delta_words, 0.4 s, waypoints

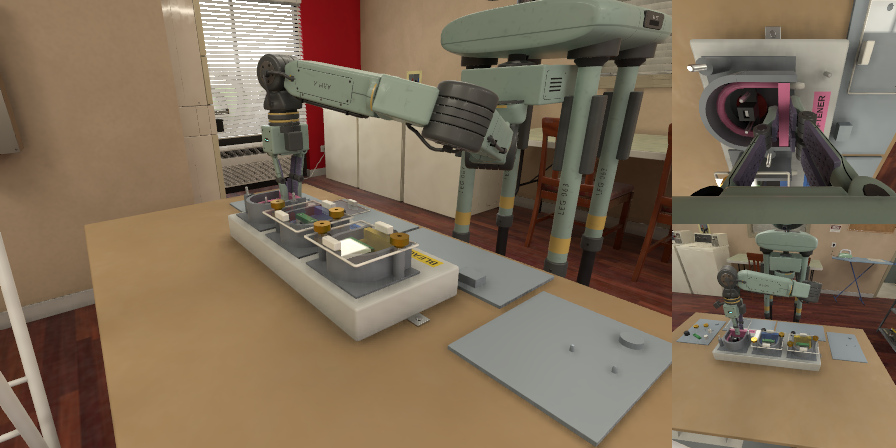R -109 219 801, 0 100 0, 83 0 56, 11. Base. Camera 309, -1 34 94, 100 3 0

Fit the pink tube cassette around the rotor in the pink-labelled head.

R down 1 tipaway 0 open 15 B500500500
